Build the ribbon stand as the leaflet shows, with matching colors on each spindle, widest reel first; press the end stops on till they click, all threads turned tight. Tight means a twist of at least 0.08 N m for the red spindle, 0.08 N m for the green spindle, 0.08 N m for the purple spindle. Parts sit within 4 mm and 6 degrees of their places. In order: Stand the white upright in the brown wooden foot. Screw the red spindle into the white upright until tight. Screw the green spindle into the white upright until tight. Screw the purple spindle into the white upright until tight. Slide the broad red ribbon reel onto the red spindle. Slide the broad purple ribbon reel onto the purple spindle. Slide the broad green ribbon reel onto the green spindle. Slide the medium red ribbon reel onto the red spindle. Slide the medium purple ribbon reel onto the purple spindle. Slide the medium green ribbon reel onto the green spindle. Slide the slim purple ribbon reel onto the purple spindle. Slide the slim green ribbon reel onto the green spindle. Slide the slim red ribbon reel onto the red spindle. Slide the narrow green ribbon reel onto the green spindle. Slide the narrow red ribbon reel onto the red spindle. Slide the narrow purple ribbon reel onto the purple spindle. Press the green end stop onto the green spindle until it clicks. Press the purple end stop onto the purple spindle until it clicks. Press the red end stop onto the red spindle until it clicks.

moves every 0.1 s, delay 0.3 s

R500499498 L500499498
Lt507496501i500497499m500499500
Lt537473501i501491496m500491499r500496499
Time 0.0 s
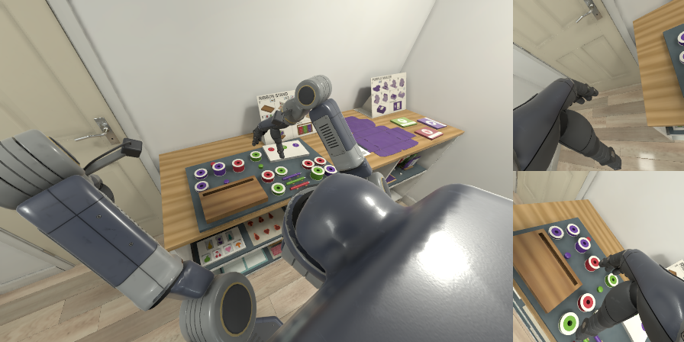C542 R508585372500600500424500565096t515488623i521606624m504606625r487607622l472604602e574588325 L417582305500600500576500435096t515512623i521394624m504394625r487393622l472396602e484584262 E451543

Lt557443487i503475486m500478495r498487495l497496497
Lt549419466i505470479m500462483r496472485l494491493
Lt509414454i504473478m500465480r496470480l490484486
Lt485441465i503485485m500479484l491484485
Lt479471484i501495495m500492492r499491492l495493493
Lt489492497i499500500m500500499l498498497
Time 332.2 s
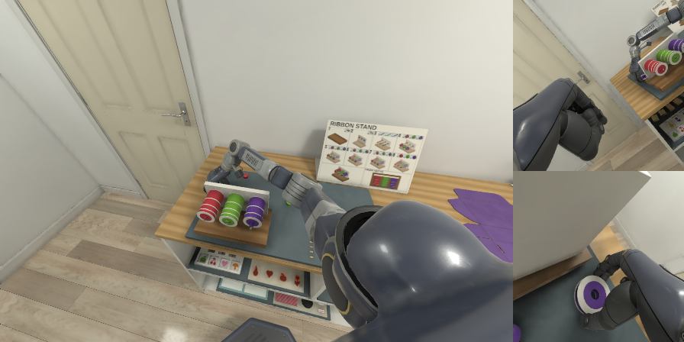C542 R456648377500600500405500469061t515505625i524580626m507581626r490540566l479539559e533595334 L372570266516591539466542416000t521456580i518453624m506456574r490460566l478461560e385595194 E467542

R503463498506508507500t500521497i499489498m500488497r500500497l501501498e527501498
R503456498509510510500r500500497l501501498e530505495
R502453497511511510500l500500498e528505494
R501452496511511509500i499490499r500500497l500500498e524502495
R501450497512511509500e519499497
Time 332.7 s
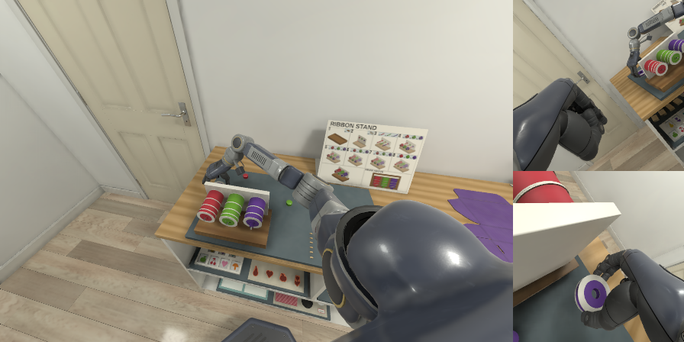C542 R456636377492599507403494477056t515508624i524580625m506580625r490540562l479540556e541596333 L372570266516591539466542416000t521456580i518453624m506456574r490460566l478461560e385596194 E467542

R501449497512511509500r500501497l500501498e516496498
R502450497511511508500
R502454497510510508500
R501464498508508506500r500501499l500501499
R501475499505506504500
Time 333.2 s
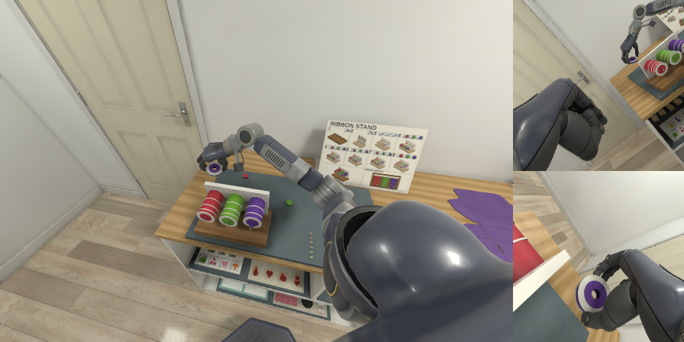C542 R456608377479592532402480495056t515508624i524579625m506579625r490541558l479540553e554597331 L372570266516591539466542416000t521456580i518453624m506456574r490460566l478461560e385596194 E467542

R501487500503503503500
Rr499501499
R501500500500500500500
R501500499
B499500500
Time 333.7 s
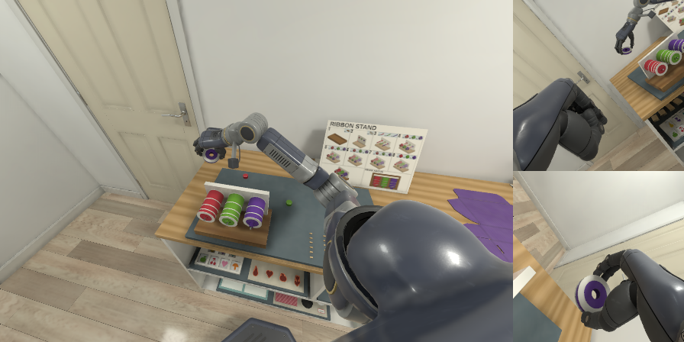C542 R456594377476586545404471504056t515508624i524579625m506579625r490542556l478542551e556595332 L372570266516591539466542416000t521456580i518453624m506456574r490460566l478461560e385596194 E467542

B493496500
B481489500
B467482500
B457477499
B453474499
B453474500
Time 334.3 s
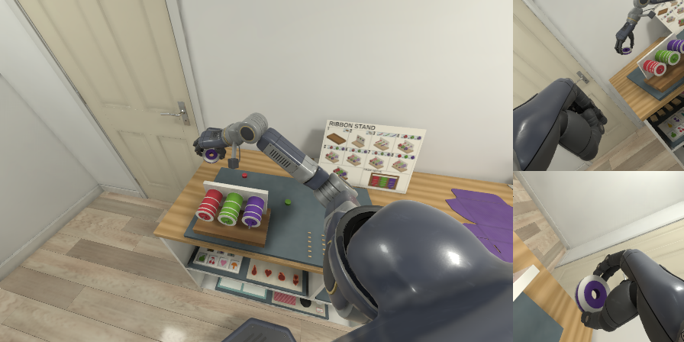C542 R457594376476587544404472504056t515508624i524579625m506579625r490543556l478542551e559595330 L373571266517591539467542416000t521456580i518453624m506456574r490460566l478461560e387595193 E467542

B457476500
B466481499
B478488500
B491495500
hold
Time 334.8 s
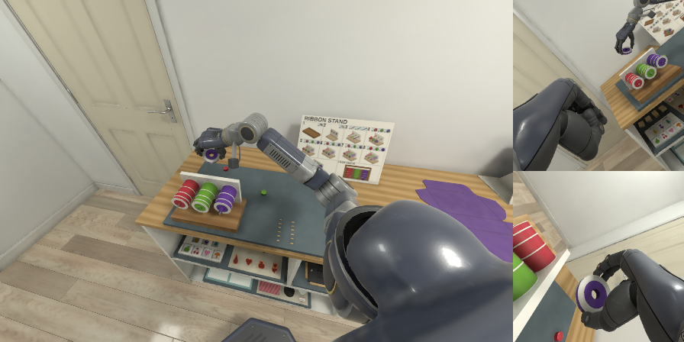C542 R455594377476586544404471504056t515508624i524579625m506579625r490543556l478542551e556595332 L372570267516591539466542416000t521456580i518453624m506456574r490460566l478461560e385596194 E467542

hold
hold
hold
hold
hold
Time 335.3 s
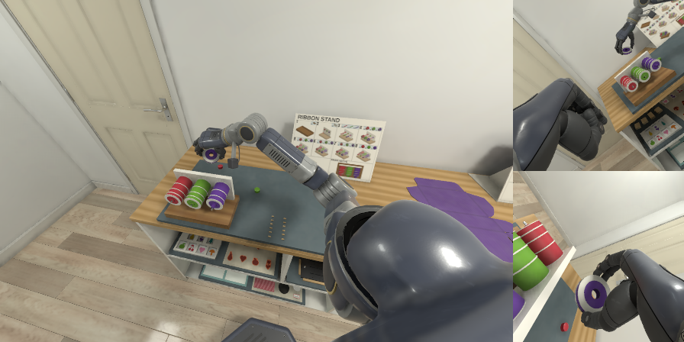C542 R456594377476586544404471504056t515508624i524579625m506579625r490543556l478542551e556595332 L372570267516591539467542416000t521456580i518453624m506456574r490460566l478461560e385596194 E467542

hold
hold
hold
R501501492505504500500
R501502485510508500500
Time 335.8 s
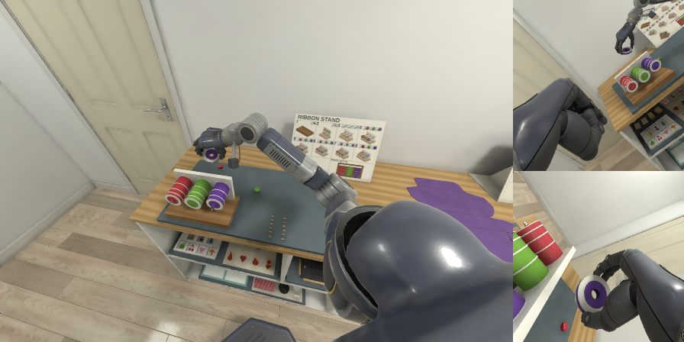C542 R456594377476586544404471504056t515508624i524579625m506579625r490543556l478542551e556595332 L372570266516591539466542416000t521456580i518453624m506456574r490460566l478461560e385596194 E467542

R501503480513510500500
R500504478514510500500
R499505476515510500500
R499505475515511501500
R501505474516511501500
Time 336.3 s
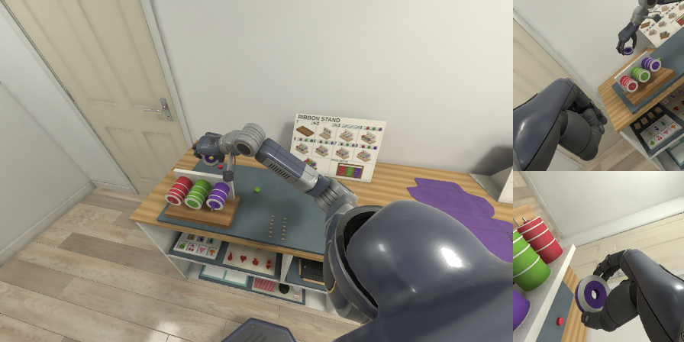C542 R456595371482578560405470511056t515508624i524579625m506579625r490543556l478542551e556601328 L372570266516591539466542416000t521456580i518453624m506456574r490460566l478461560e385596194 E467542

R502506473516511501500
R502506472516510502500
R502508470517510502500e491524474
R502511469517510503500e494523472
R503512469516509504500
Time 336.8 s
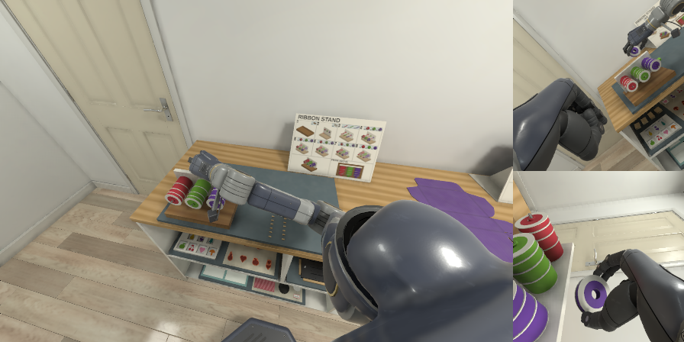C542 R456598358495557582409463520056t515508624i524579625m506579625r490543556l478542551e550616316 L372570266516591539466542416000t521456580i518453624m506456574r490460566l478461560e385596194 E467542

R503516469516508505500
R503520470517508506500e501512479
R502526472517508507500e498507487
R501530476516508508500e493506490
R500534480515508508500e488507488
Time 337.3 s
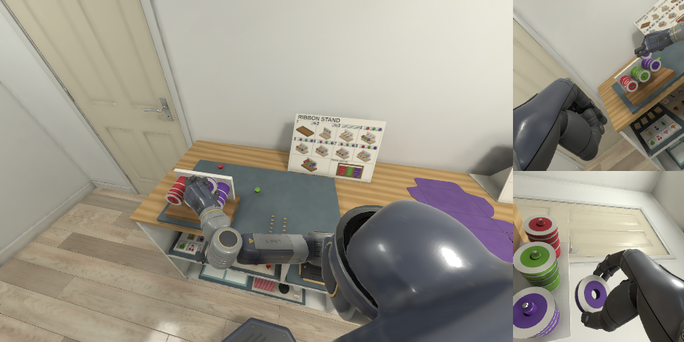C542 R457605341506531595416449521056t515508624i524579625m506579625r490543556l478542551e549627301 L372570267516591539466542416000t521456580i518453624m506456574r490460566l478461560e385596194 E467542

R499536484515507507500e485509483
R499532489512506506500e485509481
R500524495508505505500
R502512504504503502500
R504503512
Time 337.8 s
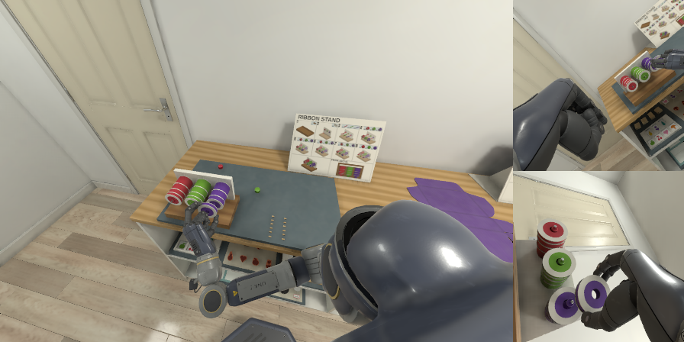C542 R457620330515506599427434515056t515508624i524579625m506579625r490543556l478542551e545630295 L372570267516591539466542416000t521456580i518453624m506456574r490460566l478461560e385596194 E467542

R504500510
hold
hold
hold
hold
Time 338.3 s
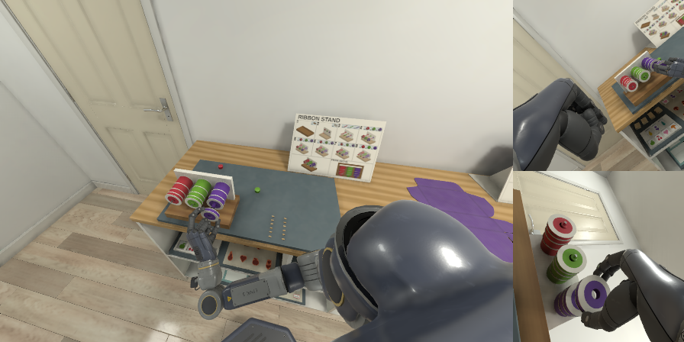C542 R458626332520499598430430513056t515508624i524579625m506579625r490543556l478542551e542631293 L372570267516591539466542416000t521456580i518453624m506456574r490460566l478461560e385596194 E467542

R502499505
R503499509501500501500
R503499510
R503499510501499500500
R503499511
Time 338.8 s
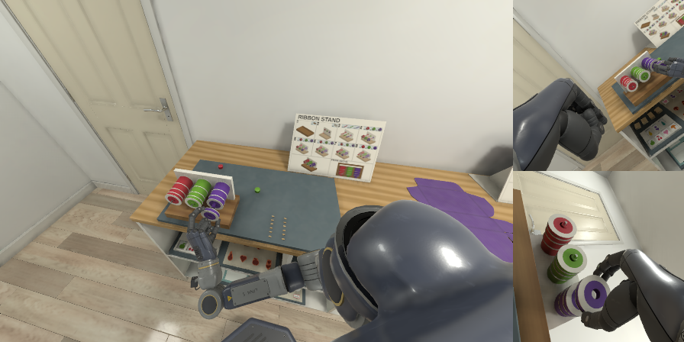C542 R458626333520499598430429513056t515508624i524579625m506579625r490543556l478542551e543631294 L372570267516591539467542416000t521456580i518453624m506456574r490460566l478461560e385596194 E467542

R504499512
R504499512
R504499510
R503499506
hold
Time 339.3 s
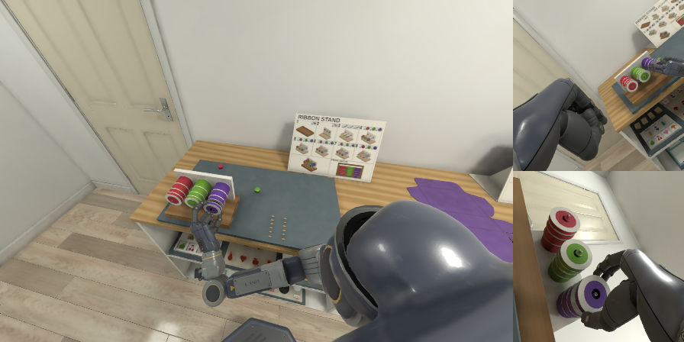C542 R459626339519497598430429512056t515508624i524579625m506579625r490543556l478542551e544630297 L372570267516591539466542416000t521456580i518453624m506456574r490460566l478461560e385596194 E467542

hold
hold
hold
Lt499499507i499490503m500500504
Lt498507528i499476505m499498520
Lt495531542i502457503m498477542
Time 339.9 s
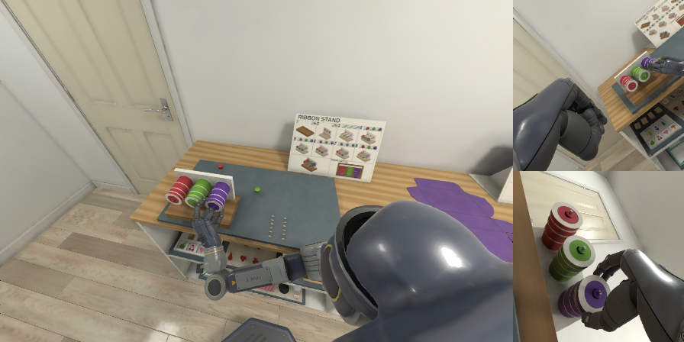C542 R459626341519498598430429512056t514508624i524579625m506579625r490543556l478542551e545629298 L372570267516591539466542416000t521456580i518453624m506456574r490460566l478461560e385596194 E467542

Lt495553533i504457499m500445544
Lt496547514i505472497m501448527l501500500
Lt499524500i505484496m502467507
Lt500509498i503492498m501484500
Lt500504499i502495498
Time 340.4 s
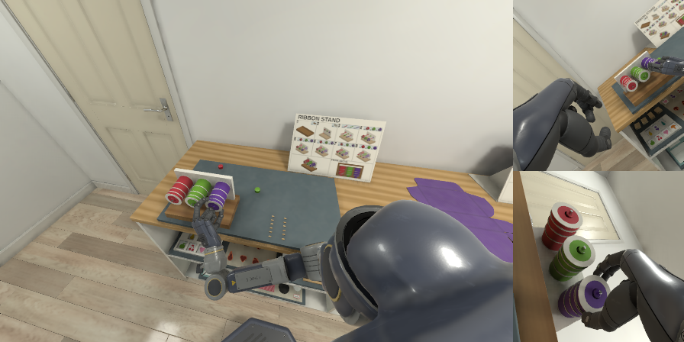C542 R459626341519498598430429512056t514508624i524579625m506579625r490543556l478542551e545629298 L372570267516591539466542416048t517485624i519411628m504433619r490460566l478461560e385596194 E467542

hold
hold
R502501500500500501500t501516499i498492499m501492498 L508503510t500496501i500502500m500503500
R502501500500500502500t500505500i499497500m500497500 L516507522t500489502i500509500m500511500
R501501501500500502500t500499500i500501500m500501500 L523511532t500487501
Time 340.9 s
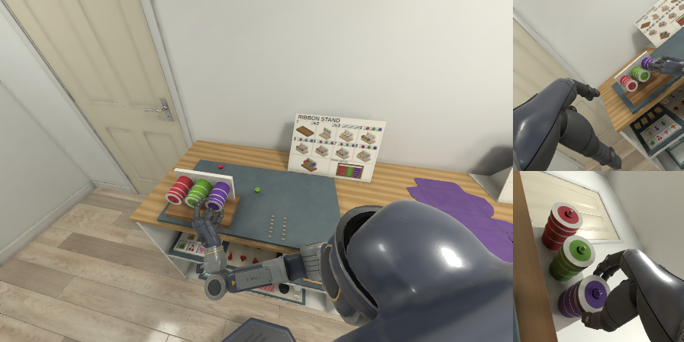C542 R459626341519498598430429512056t514508624i524579625m506579625r490543556l478542551e545629298 L372570267516591539466542416096t515512623i524398626m506394626r490460566l479461560e385596194 E467542

Rt500498500i501502500m500502500 L527512539499500501500t500488500i500505498m500511499
Rt500497500i500503500m500503500 L529513543498500501500t500491500i500507499m500511500e500505519
Rt500496500i500504500m500504500 L530513544497500500500t500489500i500511500m500512500e499502520
Rt500491500i500512500m500512500r500500503l500499501 L530513543496499500500t500488500i500512500m500512500e499500523
R501499497t501495500r500499504l501498505 L530513543495498500500t500490500i500512500m500512500e498497526
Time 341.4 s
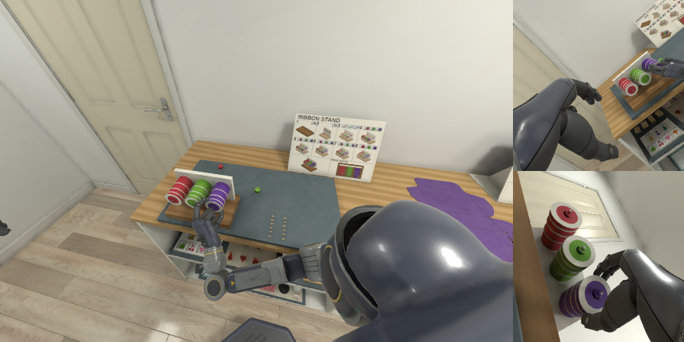C542 R459626341519498598432428512060t514506624i524581625m506581625r490543556l478542551e544629298 L381575280516591538466541415076t515498625i523408626m506406626r490460566l479461560e386599201 E467542

R500500490500500499500r500498507l500499504 L530514543494498500500t500491500i500505500m500505500e497494528
R498500483500500498500r500499504l500499502 L530514543493497500500t500498500i500505500m500505500
R497499478t500501500r500501503l500500502 L530513544493497500500t500497500
R498499478499501500500t500505500i500496500m500496500r500500504l501499504 L530513544493497500500t500498499m500503499l500500499
R505497483494501502500t500513500i500488500m500488500 L530513544493497500500t500491498i500505499m500505498r500500498l500500498
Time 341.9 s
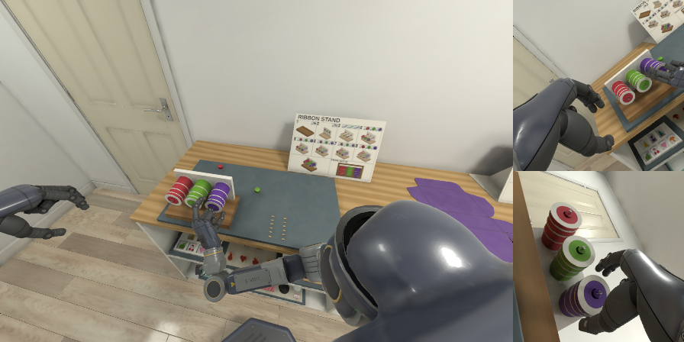C542 R459626338519498598431429512080t515499624i524593625m506594625r490541562l478540555e544630296 L398584306515595528468532411043t515482625i523424626m506424626r490460566l479461560e384597217 E467542

R514494489489501504500t500513500i500488500m500488500 L530513544492497500500t500499500i501500500m501500500r501500500l501500500e505484539
R520491493486501505500t500512500i500488500m500488500 L530513544492497500500i500499500m500499501r500500501l500500501e508482540
R522491494484501506500t500501500i500499500m500499500 L530513544493497500500r500500501l500500501e513483542
R523492496483502507500t500505500i500497500m500497500r500500499 L529513544493497499500e517484542
R523492499483502507500t500501500i500496500m500496500r500499500 L529513544493497499500
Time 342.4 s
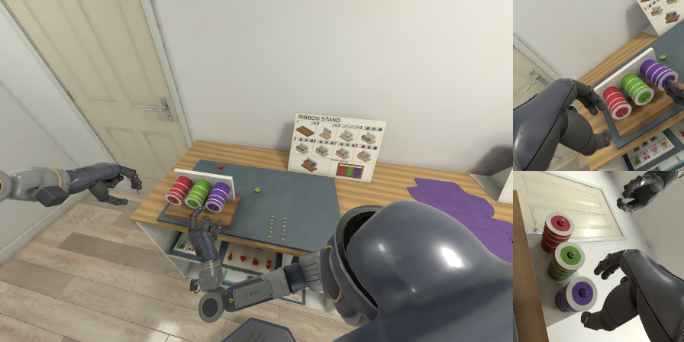C542 R461625330520507598433429519059t515510624i524583625m506584625r490541566l479539559e545631292 L412591328515598516472519406032t515476624i524429625m506429624r490460565l479461559e385591235 E467542

R524493504483502507500t500504500 L529513544494497500500
R524495509483502507500t500501500i500499500m500499500 L529513543495497500500
R524496516483502506500t500509499i499496499m500496499r500500498l500500499 L528512541496497499500
R523497522483502506500t500502500i500499500m500499500r500501500l501500500 L526511538496498499500
R522499527483502507500t500504500i500497500m500497500r500501500 L520508529498498500500
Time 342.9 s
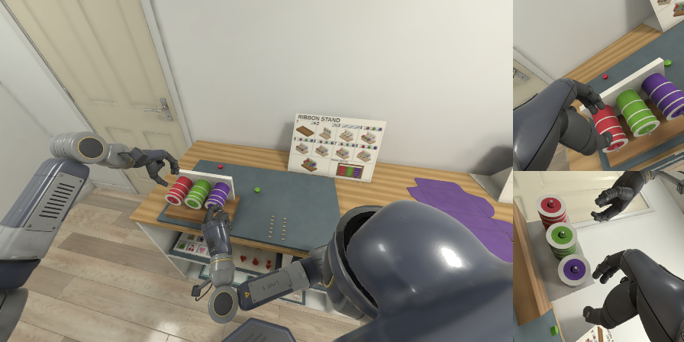C542 R473622329519540589442431544045t515516624i524576625m506576625r490540566l479539559e552628296 L428598353516599502477506403037t515479625i523427625m506427625r490460566l478461560e396582258 E467542

R521501531483502507500t500498500i500501500m500501500r500500501l500500501 L513505519
R519503535483502506500t500499500e521494493 L505502509500499500500
R517504538483502505500i500501500m500501500 L501500501
R516504538483502505500
R515505538483502506500
